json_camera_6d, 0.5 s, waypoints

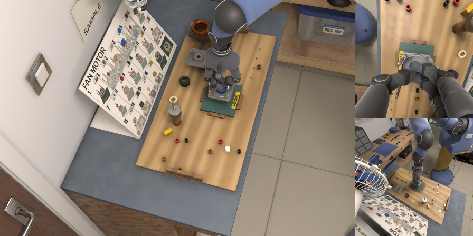R 150 -117 1452, 10 49 87, -96 -17 21, 0, tips 0 -6 175, 15 4 177, -15 4 176. Base. Camera 1330, -10 -49 -87
{"arm": {"position": [0.150, -0.117, 1.452], "rotation": [-0.251, 0.854, -0.455, -0.963, -0.172, 0.208], "gripper": 0.000, "thumb": [0.000, -0.006, 0.175], "index": [0.015, 0.004, 0.177], "middle": [-0.015, 0.004, 0.176]}, "base": [0.000, 0.000, 0.000]}

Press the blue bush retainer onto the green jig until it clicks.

{"arm": {"position": [0.152, -0.111, 1.462], "rotation": [-0.249, 0.855, -0.455, -0.963, -0.170, 0.208], "gripper": 0.000, "thumb": [0.000, 0.013, 0.164], "index": [0.015, -0.010, 0.169], "middle": [-0.015, -0.010, 0.169]}, "base": [0.000, 0.000, 0.000]}
